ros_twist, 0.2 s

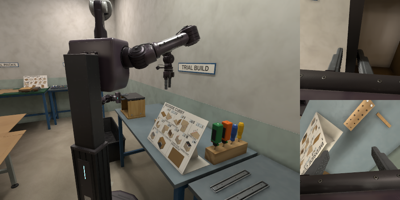R 446 -290 367, 0 0 -100, 100 -1 0, 90. L 686 207 199, 71 -71 0, 0 0 -100, 30. Base. Camera -698 -578 556, 91 35 -24, 36 -93 0

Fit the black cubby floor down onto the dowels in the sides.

right_twist: {linear: {x: -0.004, y: -0.003, z: 0.001}, angular: {x: 0.00, y: 0.00, z: 0.00}}
right_gripper: {position: 0.090}
left_twist: {linear: {x: -0.003, y: -0.003, z: 0.003}, angular: {x: 0.00, y: 0.00, z: 0.00}}
left_gripper: {position: 0.036}
cmd_vel: {linear: {x: 0.000, y: 0.000}, angular: {z: 0.00}}
